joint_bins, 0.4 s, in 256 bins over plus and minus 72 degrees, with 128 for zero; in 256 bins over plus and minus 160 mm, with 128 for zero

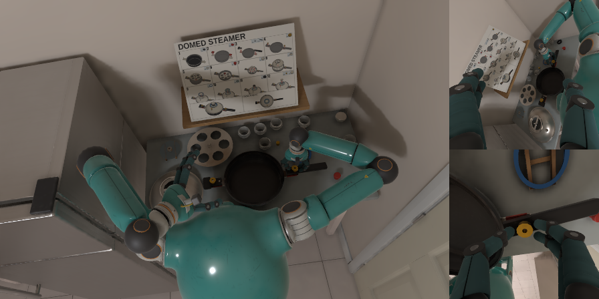R joints 63 93 -46 131 -83 86 -27, 344 -313 947, -2 0 -100, -14 -99 0, 31, tips 0 -25 145, 12 24 146, -12 24 147. L joints 161 48 -24 117 -68 110 -48, 103 10 1434, 70 -55 -45, -67 -29 -68, 126, tips 0 75 145, 12 -74 147, -12 -74 147. Torso joints 459. Base. Camera -279 -93 2178, 53 5 -85, -11 -99 -12

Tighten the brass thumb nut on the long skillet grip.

127 128 128 128 128 127 43 64 128 128 128 128 128 128 128 128 128 127 128 128 128 128 128 128 255 128 128 128 128 128 128 128 128 128 129 128 128 128
